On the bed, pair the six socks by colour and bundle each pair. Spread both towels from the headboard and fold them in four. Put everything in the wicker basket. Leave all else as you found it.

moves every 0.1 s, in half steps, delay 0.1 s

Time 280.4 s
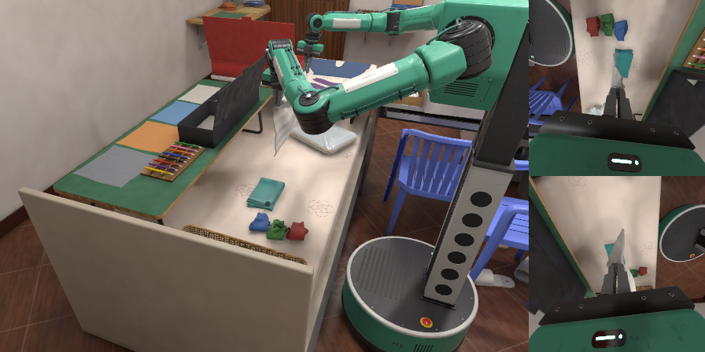C536 R548654674488599490593508464004e648602691 L513654581498599516407492537004e536614483

R510528533 L512528531
R507512516 L509514513
R504502504502500502500
hold
hold
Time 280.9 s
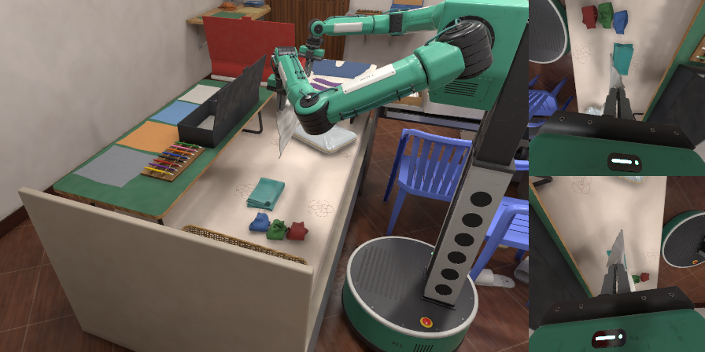C536 R550661683486599491593510465004e651603692 L516661588496599516407490536004e538617488

R500496498
hold
hold
hold
R502502496 L500502496
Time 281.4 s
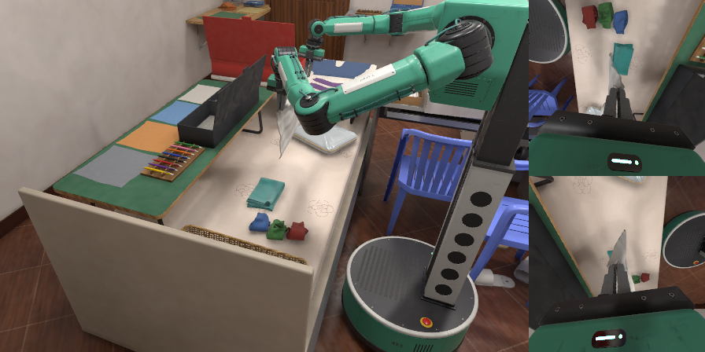C536 R550661683486599491593510465004e651603692 L516661588496599516407490536004e538617488

R502510496e494514498 L500512496e498508502
R502520498e494526498 L502522496e498520502
R502528498e494536498 L502530498e498532502
R500536498e494542498 L502538498e500540504
R502546498e494548496 L502546498e502546504
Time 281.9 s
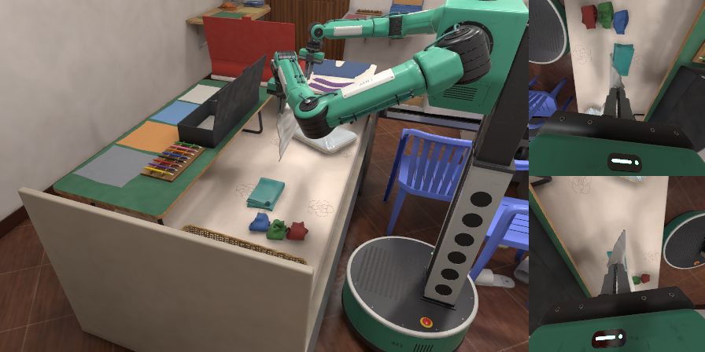C536 R550666683485599491593510465004e651607692 L516666588496599516407490536004e537621488

R502550498e494548496 L502550498e502548504
R502548496e494548496 L500548496e502546502
R500542496e494544496 L502544496e500544502
R500538498e494544498 L500540496e500542502
R502538498e494544498 L502540498e500544504
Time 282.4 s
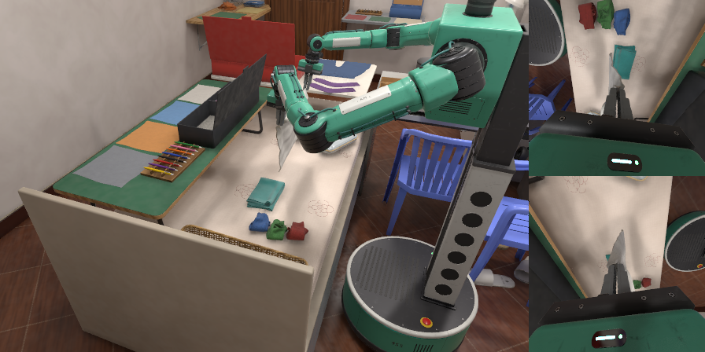C536 R550679682486599491593510465004e651619692 L516678588496599516407490536004e538633488

R502540498e494546498 L502542498e500544504
R502542498e494546498 L502542498e500544504
R502540498e494546498 L500540498e500544502
R502540498e494546498 L500542498e500544502
R500542498e494548496 L502544498e500546502
